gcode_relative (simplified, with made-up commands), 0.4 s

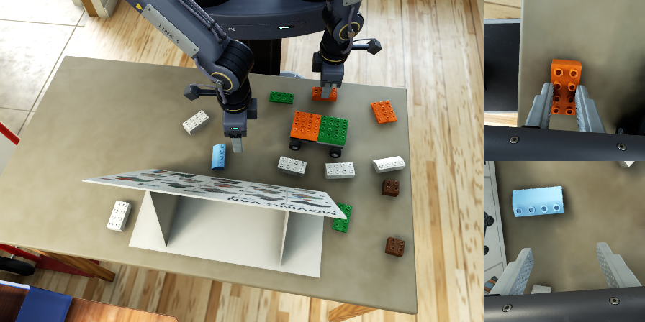R 452 -63 72, 0 0 -100, -100 3 0, 72. L 298 161 31, 0 0 -100, 99 -11 0, 25. Base. Camera 895 -20 773, -47 -5 -88, 0 100 -5

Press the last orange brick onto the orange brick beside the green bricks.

T1 G91 G1 X8.4 Y-16.9 Z11.9
T2 G91 G1 X1.2 Y0.1 Z23.1 A0.0 B0.1 C4.5 S13.6
